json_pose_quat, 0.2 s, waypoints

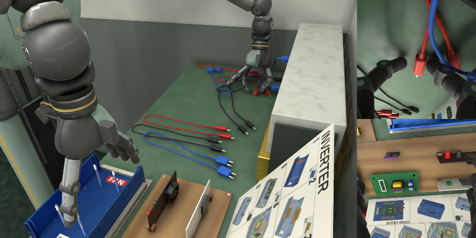R 474 -281 215, 0 0 -100, 0 100 0, 126, tips 0 -75 145, 23 74 147, 0 74 147, -23 74 147. L 589 463 19, 3 -33 -94, 99 10 -1, 23, tips 0 21 145, 23 -100 131, 0 -19 146, -23 -102 129. Base. Camera 759 -522 567, -38 73 -57, 91 42 -7
{"right": {"position": [0.474, -0.281, 0.215], "rotation": [0.001, 0.000, -1.000, 0.001], "gripper": 0.126, "thumb": [0.000, -0.075, 0.145], "index": [0.023, 0.074, 0.147], "middle": [0.000, 0.074, 0.147], "ring": [-0.023, 0.074, 0.147]}, "left": {"position": [0.589, 0.463, 0.019], "rotation": [0.121, 0.660, 0.733, -0.114], "gripper": 0.023, "thumb": [0.000, 0.021, 0.145], "index": [0.023, -0.100, 0.131], "middle": [0.000, -0.019, 0.146], "ring": [-0.023, -0.102, 0.129]}, "base": [0.000, 0.000, 0.000]}

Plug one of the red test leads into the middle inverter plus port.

{"left": {"position": [0.588, 0.464, 0.018], "rotation": [0.123, 0.660, 0.731, -0.122], "index": [0.023, -0.104, 0.128], "middle": [0.000, -0.020, 0.147], "ring": [-0.023, -0.102, 0.130]}}
